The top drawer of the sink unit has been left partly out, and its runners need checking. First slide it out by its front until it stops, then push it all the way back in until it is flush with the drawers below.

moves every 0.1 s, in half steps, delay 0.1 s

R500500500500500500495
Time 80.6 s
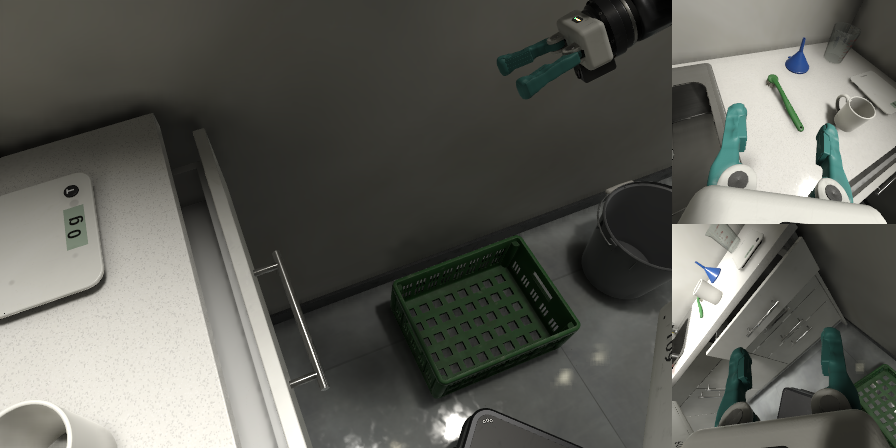C558 R547602364412544481501541591072e594516327 L463563199410541516522511597072e563571141

R493504490495502497500 L500498500
R482510474490506495486
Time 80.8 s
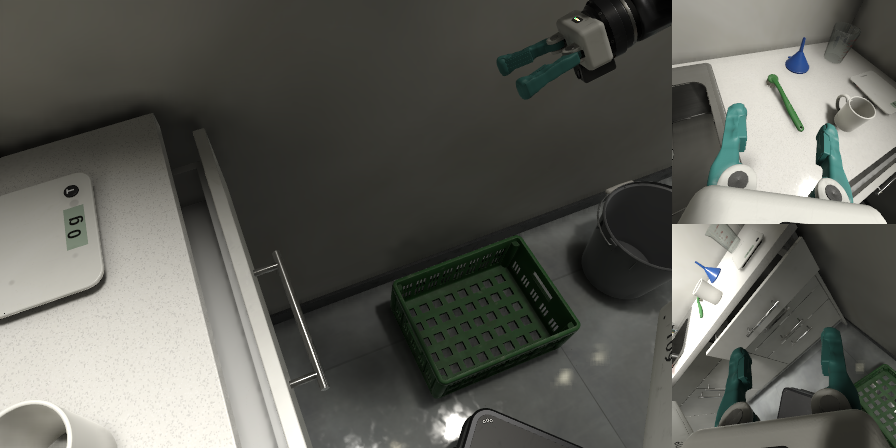C558 R547602364412544481501541591072e594516327 L463564199410541516522511597072e563572141

R463518455483510491500 L502498499
R447526437475514487488
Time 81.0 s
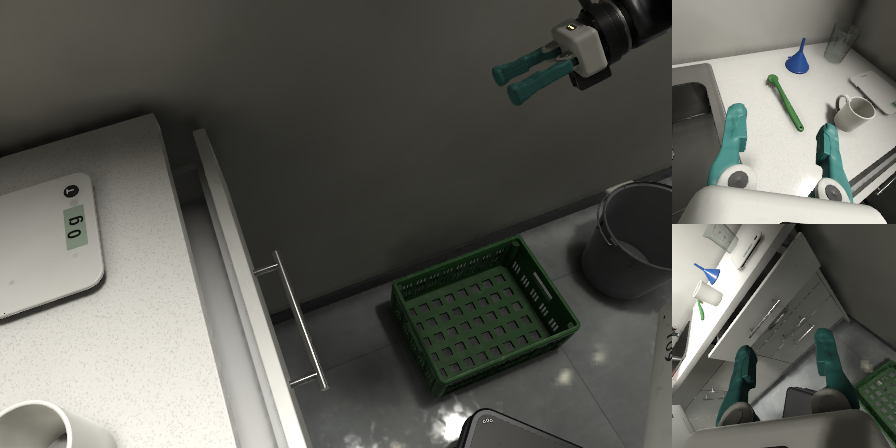C558 R544603361413545481504545589058e593516326 L463563199410541516522511597072e563571141

R438532425469516482500
R434536422469518480491
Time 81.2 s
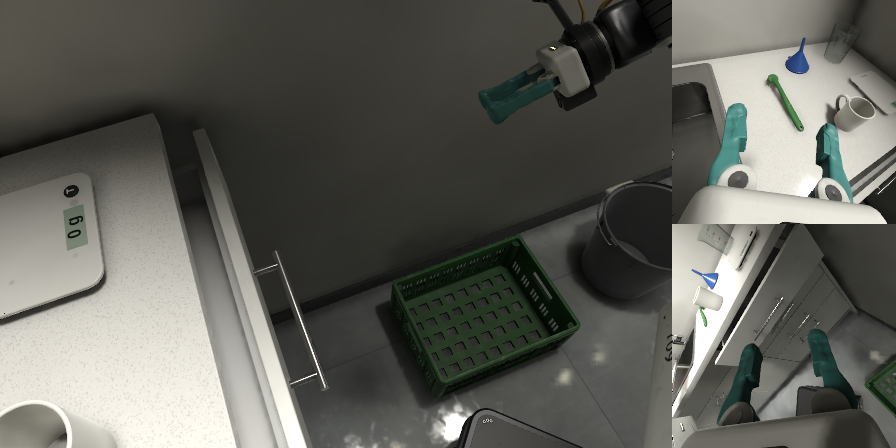C558 R538606354414547481511553584048e591515324 L463563199410541516522511597072e563571141

R435538424469518480500
R436540425469518482490
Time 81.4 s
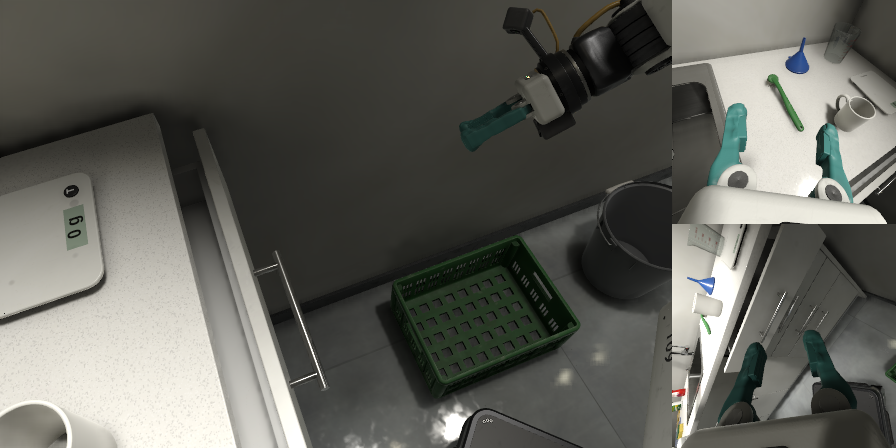C558 R531610346416551481520561577039e589514322 L463563199410541516522511597072e563571141

R434542428469518482500
R433542430469518482496
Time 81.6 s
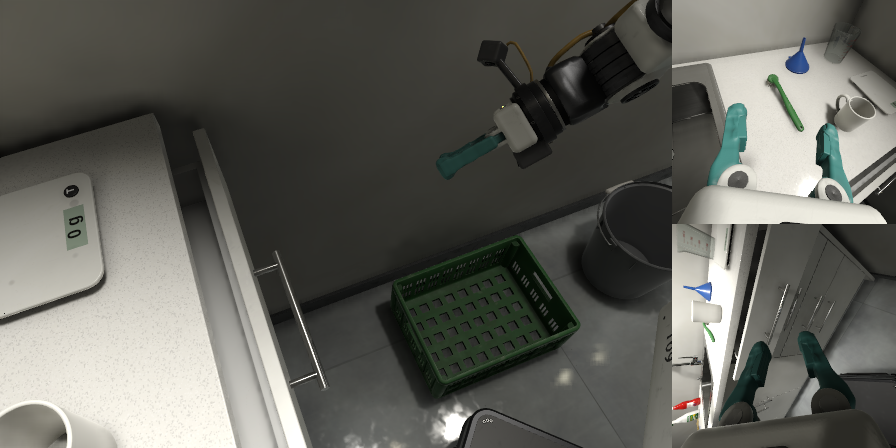C558 R525614339418554480528567568029e585515322 L463563199410541516522511597072e563571141

R432544433469518480500
R430548435469518480500
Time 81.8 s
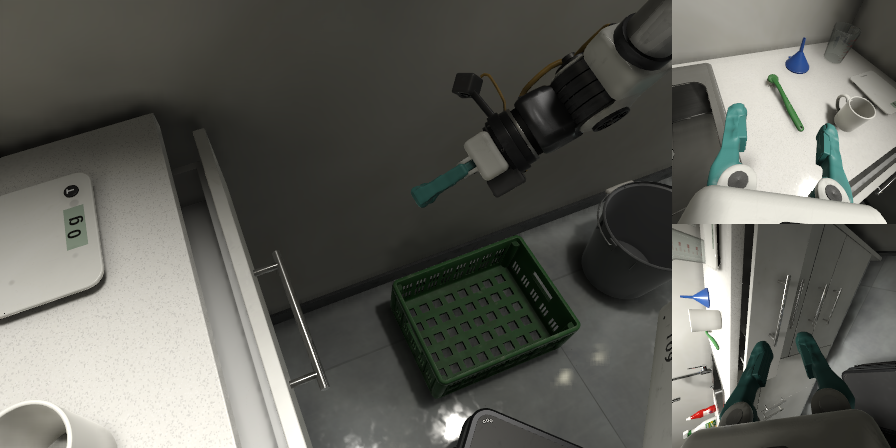C558 R518619332421557479537572559025e581516322 L463563199410541516522511597072e563571141

R429550440469518482500
R427552445469518482500
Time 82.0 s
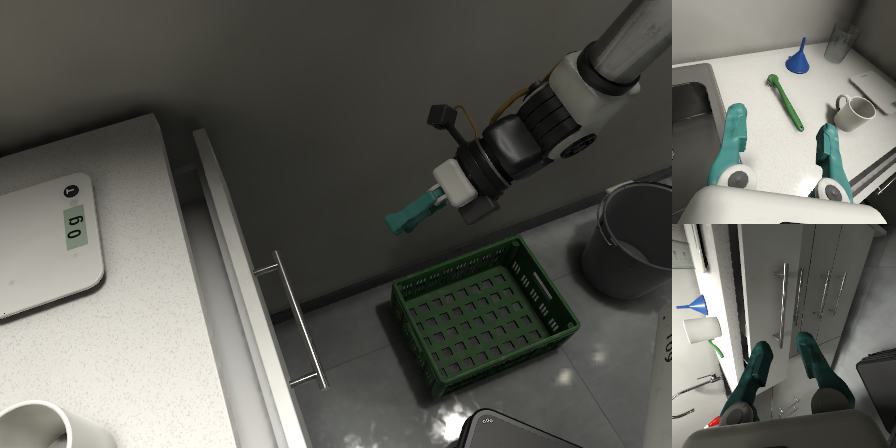C558 R511624326423560478545575548025e576518323 L463563199410541516522511597072e563571141

R434550453472518483500
R443546465475514487500e456546522
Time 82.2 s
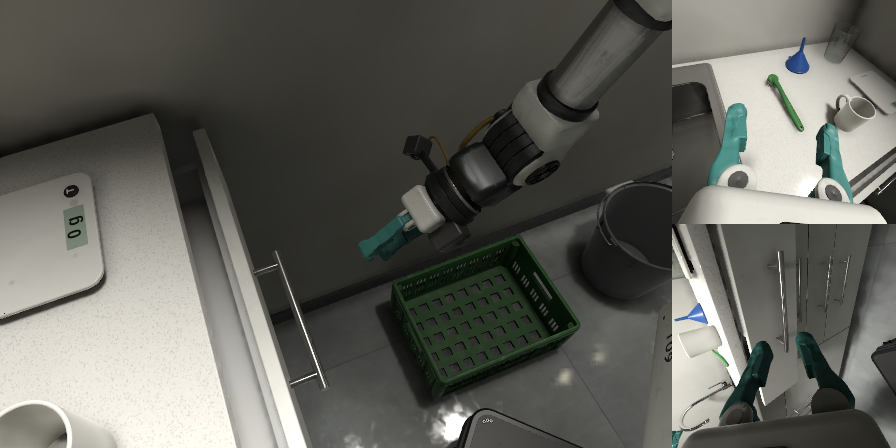C558 R503629320426562476552577537025e570523325 L463563199410541516522511597072e563571141

R457536475481512491500e468540520
R469526487488508493500
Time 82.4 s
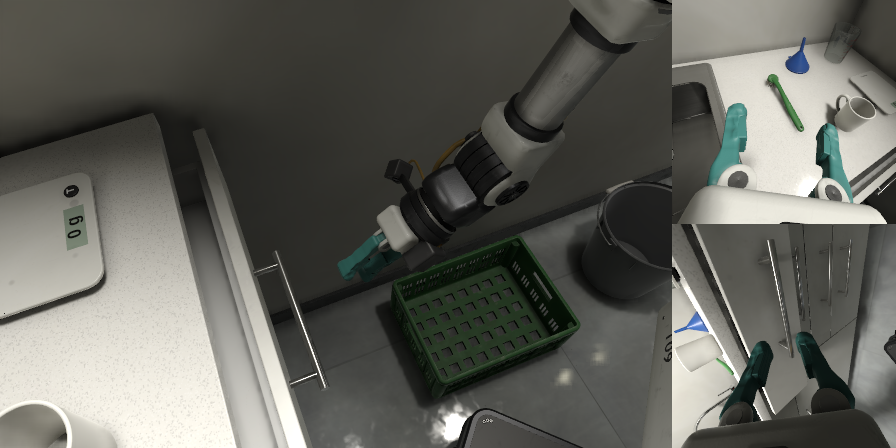C558 R498634316428564474557577528025e565527327 L463564199410541516522511597072e563571141

R481514493493506496500
R491506498
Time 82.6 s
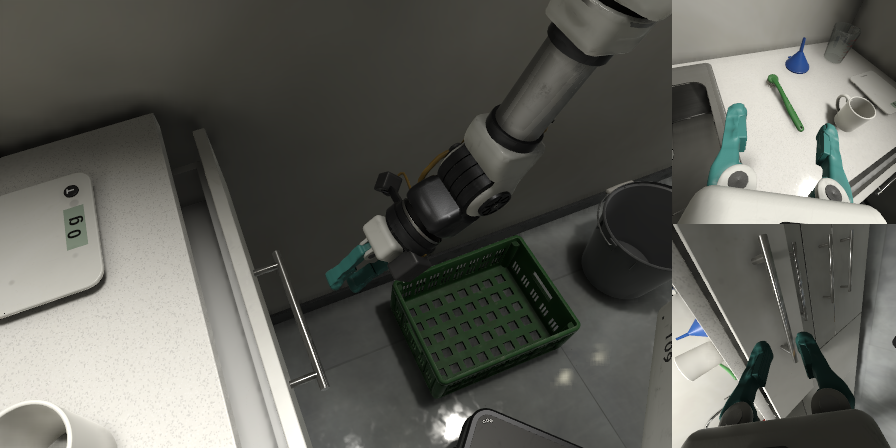C558 R495637315428564473560577524025e563530329 L463563199410541516522511597072e563572141

hold
hold
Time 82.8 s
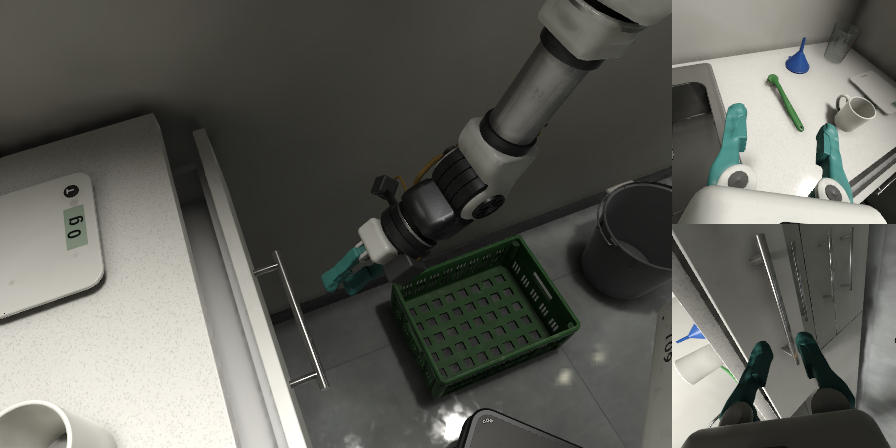C558 R494637315428564473560576522025e562531329 L463564199410541516522511597072e563572141

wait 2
R502498501
R505496503
hold
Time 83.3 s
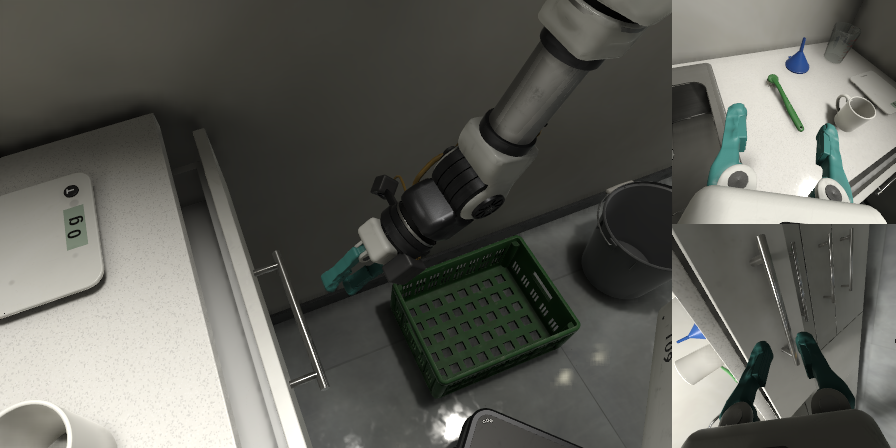C558 R494637315428564473560577523025e562531329 L463564199410541516522511597072e563572141

hold
hold
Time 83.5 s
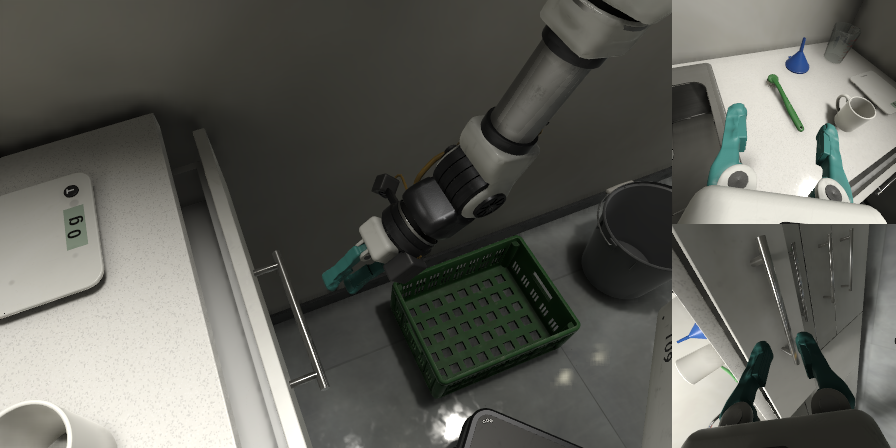C558 R495637315428564473560577523025e562531329 L463564199410541516522511597072e563572141

R486514494
R469530486
